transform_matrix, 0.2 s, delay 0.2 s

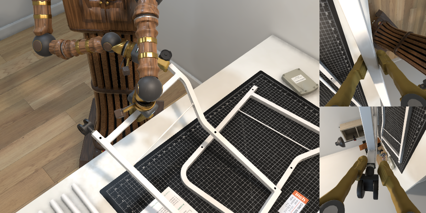R 355 236 996, 30 93 -22, -52 -3 -85, 23. L 558 154 965, -31 -22 -92, -55 -75 37, 16. Camera 1299 251 1878, -65 -2 -76, -5 100 1
right matrix: 0.801 -0.521 0.295 0.355 -0.364 -0.033 0.931 0.236 -0.475 -0.853 -0.216 0.996; gripper: 0.023
left matrix: 0.775 -0.549 -0.315 0.558 -0.622 -0.752 -0.220 0.154 -0.116 0.366 -0.924 0.965; gripper: 0.016

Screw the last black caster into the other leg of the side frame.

right matrix: 0.961 0.144 0.236 0.358 -0.133 -0.507 0.852 0.238 0.242 -0.850 -0.468 1.004
left matrix: 0.775 -0.547 -0.317 0.557 -0.621 -0.752 -0.223 0.155 -0.116 0.369 -0.922 0.966; gripper: 0.000
